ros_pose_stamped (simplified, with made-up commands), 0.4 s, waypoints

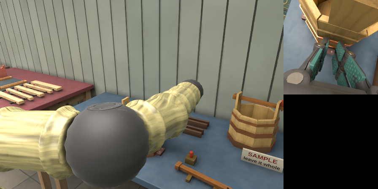R 759 -365 99, -17 43 -89, 94 35 -1, 19. Camera 272 -903 563, 54 75 -37, 80 -59 -3
pose: {position: {x: 0.7585, y: -0.3647, z: 0.0993}, orientation: {x: -0.556, y: -0.796, z: -0.134, w: 0.198}}
gripper: {position: 0.0192}

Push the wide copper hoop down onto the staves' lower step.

pose: {position: {x: 0.7537, y: -0.3702, z: 0.1308}, orientation: {x: -0.555, y: -0.796, z: -0.135, w: 0.201}}
